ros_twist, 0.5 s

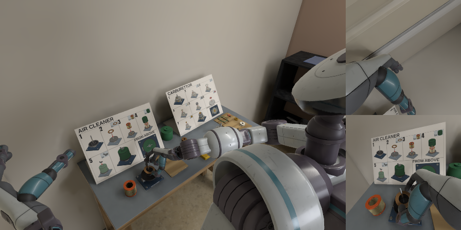R 556 315 67, -12 64 -76, 98 19 0, 30, tips 23 23 136, 25 92 136, 8 55 81. L 274 625 562, 95 -31 6, -30 -95 -11, 119, tips 21 13 152, 30 -130 154, 6 -130 154. Base. Camera -160 453 914, 76 -29 -58, -36 -93 -1

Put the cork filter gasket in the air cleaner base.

right_twist: {linear: {x: 0.000, y: 0.002, z: -0.043}, angular: {x: 0.00, y: 0.00, z: 0.00}}
right_gripper: {position: 0.015}
right_thumb: {thumb_x: 0.000, thumb_y: 0.000, thumb_z: 0.000}
right_index: {index_x: 0.000, index_y: 0.000, index_z: 0.000}
right_middle: {middle_x: 0.000, middle_y: 0.000, middle_z: 0.000}
left_twist: {linear: {x: 0.000, y: 0.000, z: 0.000}, angular: {x: 0.00, y: 0.00, z: 0.00}}
left_gripper: {position: 0.119}
left_thumb: {thumb_x: 0.000, thumb_y: 0.000, thumb_z: 0.000}
left_index: {index_x: 0.000, index_y: 0.000, index_z: 0.000}
left_middle: {middle_x: 0.000, middle_y: 0.000, middle_z: 0.000}
cmd_vel: {linear: {x: 0.000, y: 0.000}, angular: {z: 0.000}}
